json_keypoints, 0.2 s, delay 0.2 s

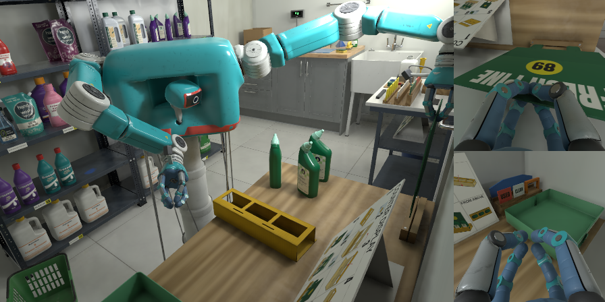R 416 4 217, 96 8 -27, -13 -72 -68, 11, tips 0 -12 123, 12 0 123, 0 12 123, -12 0 123. L 335 713 353, 26 -19 -95, -97 -10 -24, 1, tips 0 7 122, 7 0 122, 0 -8 122, -7 0 122. Base. Camera 1052 155 666, -90 0 -44, 4 100 -8
{"right": {"points": [300.8, -5.6, 249.7, 417.9, 15.3, 227.5, 413.8, -7.1, 206.5], "thumb": [0.0, -12.0, 122.9], "index": [12.2, 0.0, 122.9], "middle": [0.0, 12.5, 122.7], "ring": [-11.7, 0.0, 122.7]}, "left": {"points": [304.7, 736.1, 467.0, 325.3, 712.3, 350.8, 345.5, 714.4, 355.8], "thumb": [0.0, 6.6, 121.8], "index": [7.1, 0.0, 122.4], "middle": [0.0, -7.7, 122.3], "ring": [-7.4, 0.0, 122.3]}, "base": [0.0, 0.0, 0.000]}

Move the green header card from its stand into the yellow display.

{"right": {"points": [300.8, -5.7, 249.7, 417.9, 15.2, 227.6, 413.8, -7.4, 206.4], "thumb": [0.0, -11.8, 122.9], "index": [11.7, 0.0, 122.9], "middle": [0.0, 12.1, 122.7], "ring": [-11.2, 0.0, 122.6]}, "left": {"points": [305.7, 719.5, 473.2, 325.7, 696.3, 356.8, 345.1, 697.6, 361.5], "thumb": [0.0, -17.3, 102.9], "index": [-26.2, 0.0, 90.2], "middle": [0.0, 26.5, 90.0], "ring": [27.5, 0.0, 90.0]}}
